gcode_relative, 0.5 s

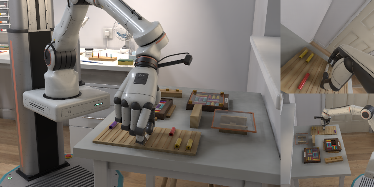R 760 -181 14, -1 1 -100, 50 -87 -1, 27, tips 23 33 155, 23 99 156, 9 62 105, -14 57 94, -30 55 84. Base. Camera 1339 -787 377, -68 68 -27, 71 71 1

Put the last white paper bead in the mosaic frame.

G91 G1 X0.4 Y0.0 Z-1.1 A0.1 B-0.1 C-0.3 S17.5
M100 (thumb) 1.0 6.1 0.0
M100 (index) 0.6 -4.8 -0.8
